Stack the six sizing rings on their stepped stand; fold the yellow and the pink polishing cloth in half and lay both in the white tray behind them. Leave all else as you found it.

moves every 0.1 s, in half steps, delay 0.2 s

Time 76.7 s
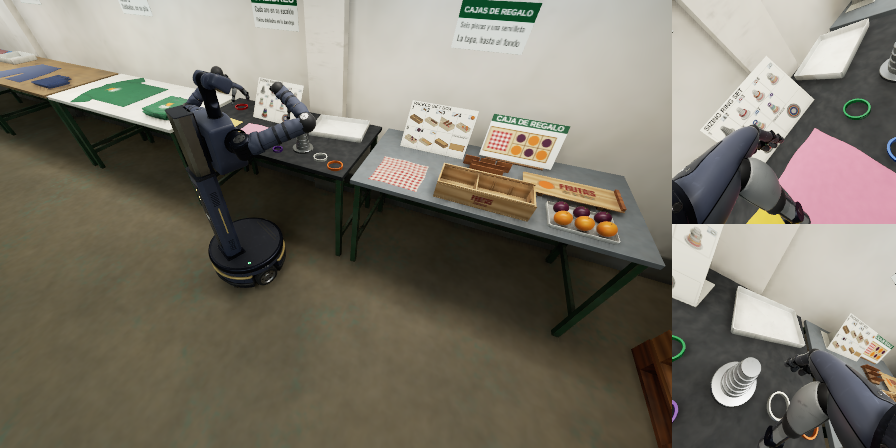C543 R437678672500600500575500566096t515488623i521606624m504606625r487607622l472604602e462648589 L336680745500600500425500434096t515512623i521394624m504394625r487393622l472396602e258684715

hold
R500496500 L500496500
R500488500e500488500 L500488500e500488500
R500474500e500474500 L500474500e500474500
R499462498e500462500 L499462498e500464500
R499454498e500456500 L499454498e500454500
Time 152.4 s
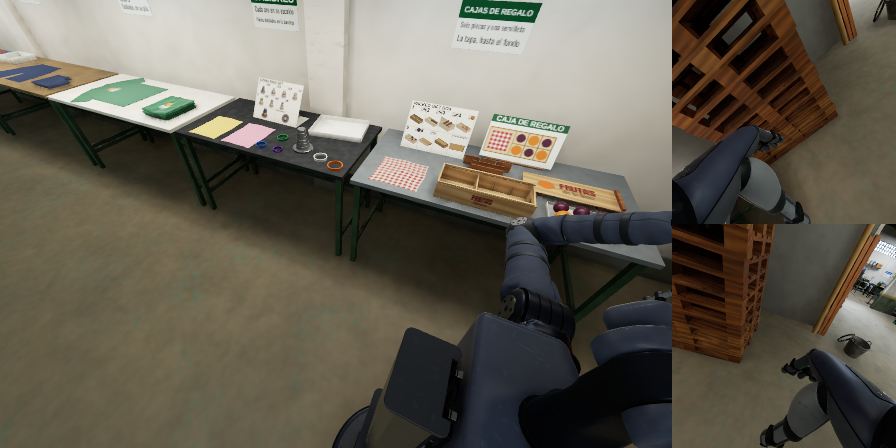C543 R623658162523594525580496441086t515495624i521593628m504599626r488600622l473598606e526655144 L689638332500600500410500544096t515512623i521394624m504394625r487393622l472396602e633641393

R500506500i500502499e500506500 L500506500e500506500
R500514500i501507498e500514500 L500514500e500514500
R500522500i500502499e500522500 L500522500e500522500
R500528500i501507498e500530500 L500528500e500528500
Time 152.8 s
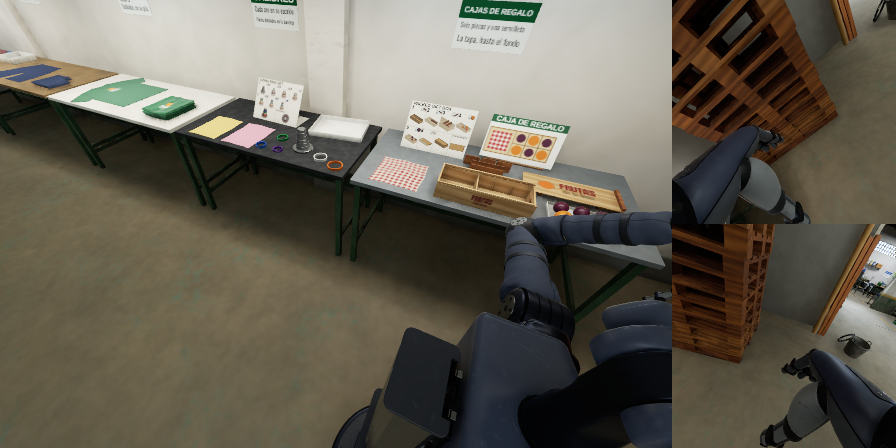C543 R623659162523594525580496441086t515495624i520593628m504599626r488600622l473598606e526656144 L689639332500600500410500544096t515512623i521394624m504394625r487393622l472396602e633642393

R500536500i500502499e500536500 L500536500e500536500
R500542500i500506498e498540501 L500542500e500542500
R500548500i500502499e497544502 L500548500e499548498
R500548500i500506498e497544502 L500548500e497548499
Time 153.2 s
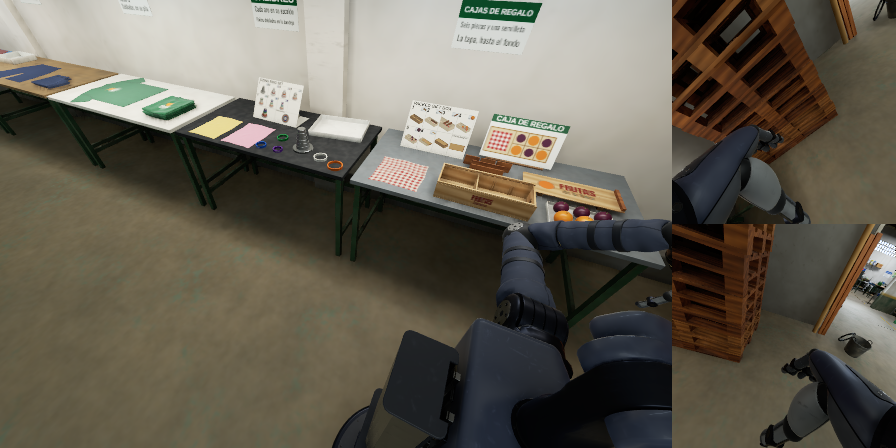C543 R623665163523594525580496441086t515495624i521593628m504599626r488600622l473598606e526662144 L689645332500600500410500544096t515512623i521394624m504394625r487393622l472396602e633648393

R498544501i500502499e498542501 L500542500e500542500
R498542501i500506498e500542500 L500540500e500542500
R500542500i500502499e500542500 L499542498e500542500
R500542500i501507498e500540500 L499542498e500542500
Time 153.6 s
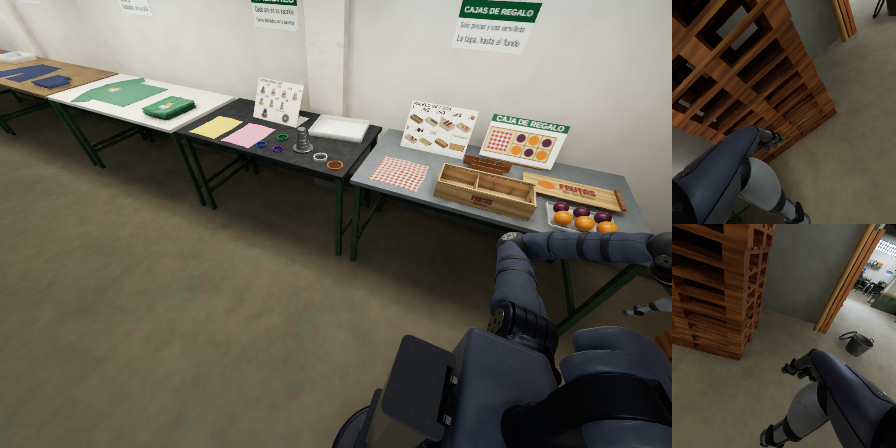C543 R623675163523594525580496441086t515495624i520593628m504599626r488600622l473598606e525671145 L689655332500600500410500544096t515512623i521394624m504394625r487393622l472396602e632658393

R500538500i500502499e502538499 L500538500e500538500
R500540500i501507498e500540500 L498540501e500540500
R499538498i500502499e500540500 L498540501e500540500
R499542498i500507498e500542500 L500542500e500542500
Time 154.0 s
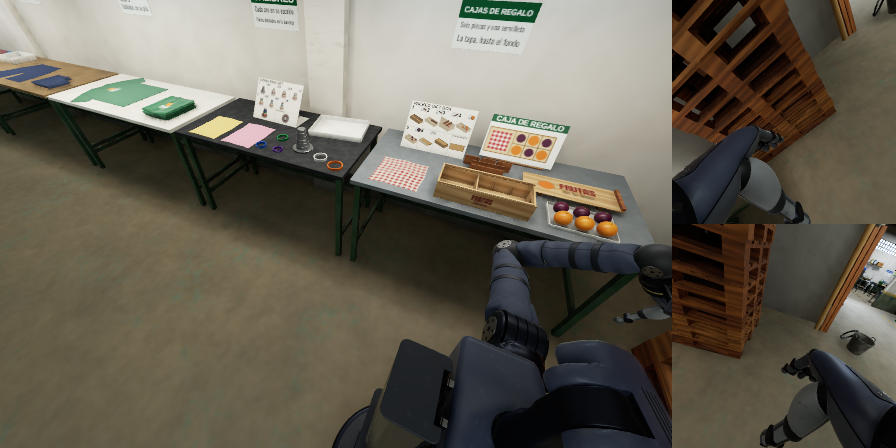C543 R623685163523594525580496441086t515495624i521592628m504599626r488600622l473598606e525682144 L689664332500600500410500544096t515512623i521394624m504394625r487393622l472396602e632669393

R500540500i500502499e502542499 L500540500e500540500
R500540500i500506498e502540499 L500540500e500540500
R500542500i500502499e500542500 L500542500e500542500
R500542500i501506498e500542500 L500542500e500542500
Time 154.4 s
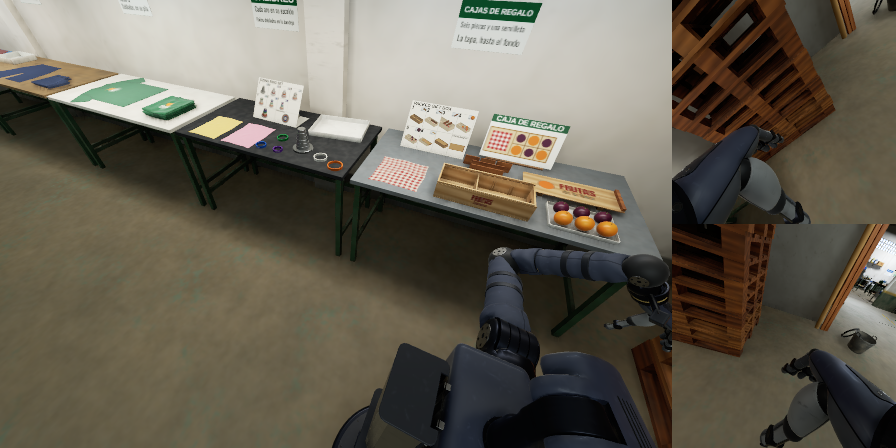C543 R623693162523594525580496441086t515495624i521593628m504599626r488600622l473598606e525689144 L689672332500600500410500544096t515512623i521394624m504394625r487393622l472396602e632675393

R500540500i500502499e500542500 L500540500e500540500
R500540500i500506498e500540500 L500538500e500540500
R500540500i500502499e500540500 L500540500e500540500
R500540500i500507498e500540500 L500540500e500540500
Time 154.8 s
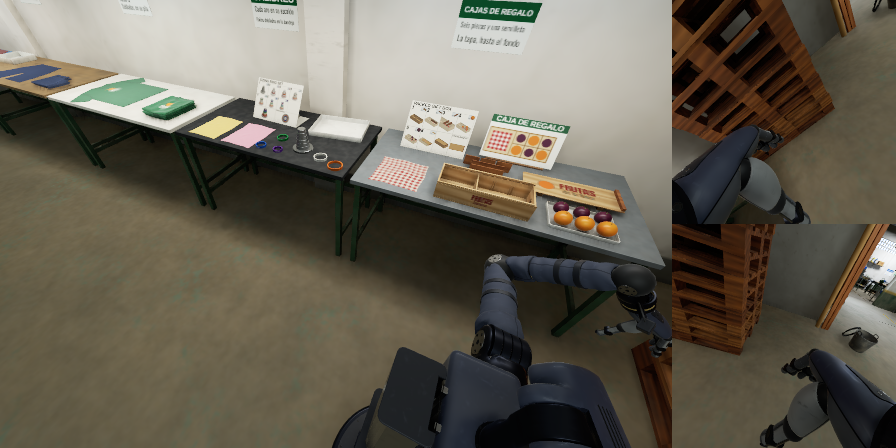C543 R623702162523594525580496441085t515495624i521592628m504599626r488600622l473598606e525700144 L689682332500600500410500544096t515512623i521394624m504394625r487393622l472396602e632686393

R500538500i500502499e500540500 L500540500e500540500
R498538501i501507498e500538500 L500538500e500538500
R498542501i500502499e498540501 L500540500e500542500
R500542500i501506498e500540500 L500540500e500542500
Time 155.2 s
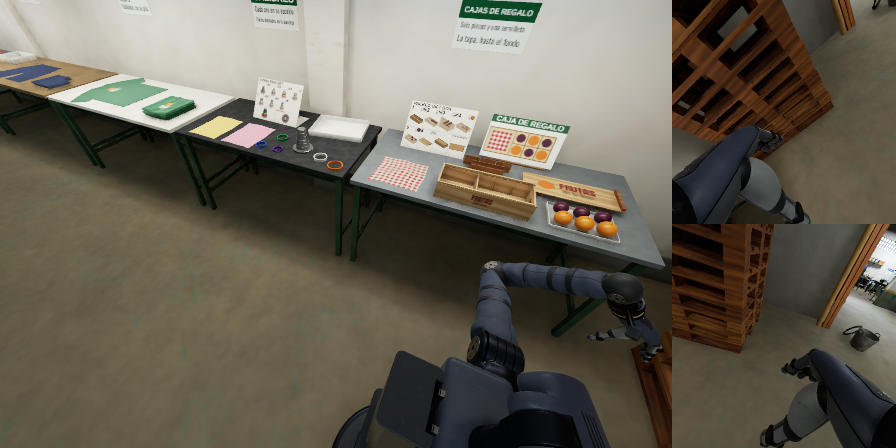C543 R623710162523594525580496441086t515495624i520593628m504599626r488600622l473598606e525706144 L689690332500600500410500544096t515512623i521394624m504394625r487393622l472396602e632693393

R500538500i500502499e502540499 L500538500e500540500
R500538500i500506498e502540499 L500540500e500540500
R500542500i500502499e500540500 L500542500e500542500
R500542500i500506498e500540500 L500542500e500542500
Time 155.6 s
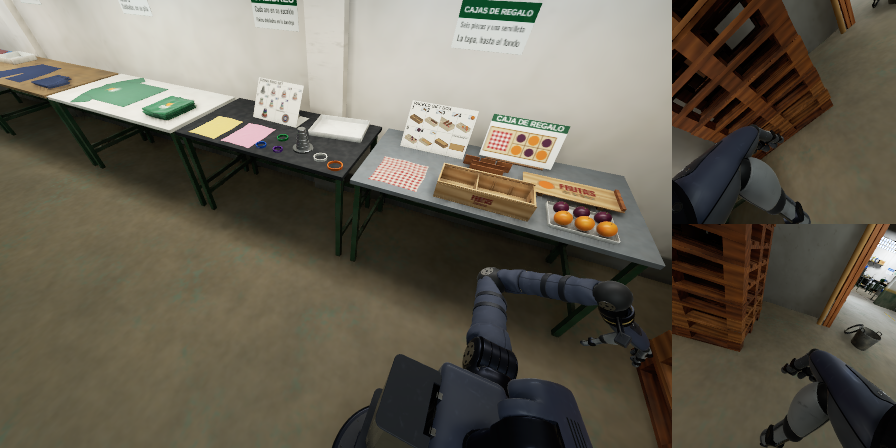C543 R623718163523594525580496441086t515495624i521593628m504599626r488600622l473598606e525715144 L689698332500600500410500544096t515512623i521394624m504394625r487393622l472396602e632701393

R500540500i500502499e500540500 L500540500e500540500
R500538500i500507498e502540499 L500538500e500538500
R500542500i500502499e500542500 L498542501e500540500
R500544500i501507498e500544500 L500544500e500544500
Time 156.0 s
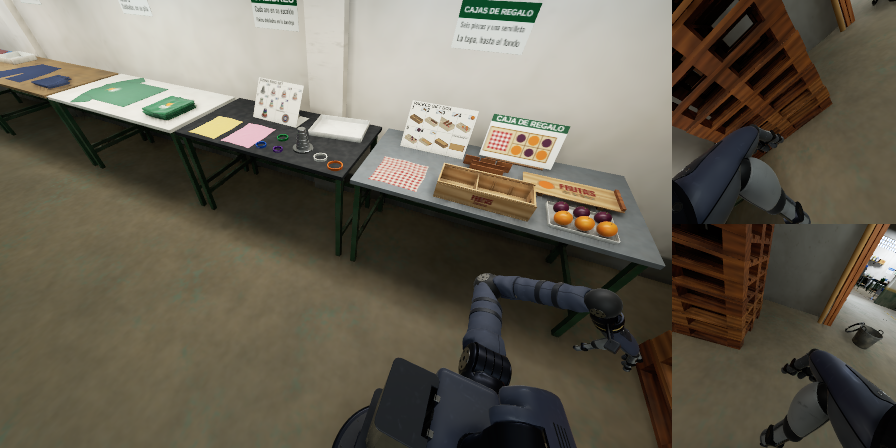C543 R623727163523594525580496441086t515495624i520593628m504599626r488600622l473598606e525724144 L689707332500600500410500544096t515512623i521394624m504394625r487393622l472396602e632710393

R500544500i500502499e500544500 L500544500e500544500
R500542500i501507498e500544500 L500542500e500542500
R500540500i500502499e500540500 L500540500e500540500
R500534500i500506498e502536499 L500534500e501534502
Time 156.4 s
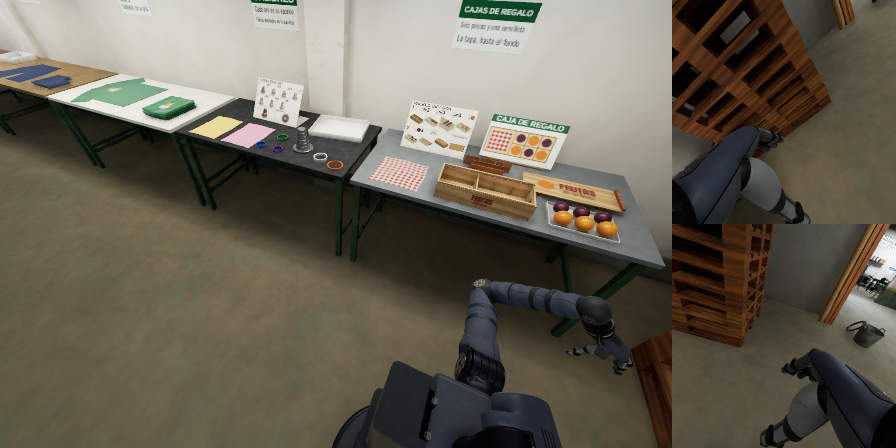C543 R623736163523594525580496441086t515495624i521593628m504599626r488600622l473598606e525733144 L689716332500600500410500544096t515512623i521394624m504394625r487393622l472396602e632719393

R500526500i500502499e505532497 L500526500e503528501
R500518500i500506498e503524498 L500518500e503520501
R500510500i500502499e503514498 L500510500
Ri500506498e502502499
